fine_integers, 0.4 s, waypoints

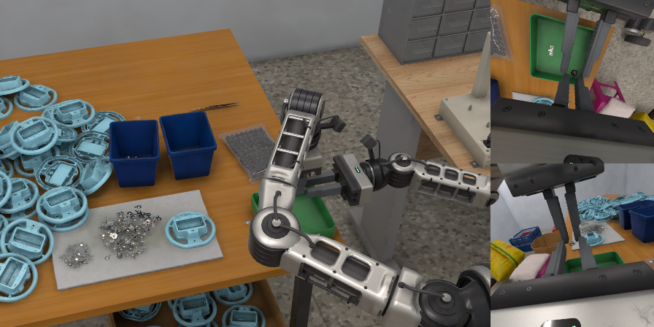R 489 273 133, 0 100 0, 100 0 0, 23. L 489 299 144, 0 0 -100, -100 0 0, 11. Camera -650 806 1304, 71 -24 -66, -30 -95 3
48853,27252,13299,-12096,-12089,-12163,2285,48860,29884,14415,-22177,22238,25,1110

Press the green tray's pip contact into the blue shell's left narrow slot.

48863,27339,13356,-12096,-12084,-12165,0,48862,29889,14403,-22172,22245,27,770
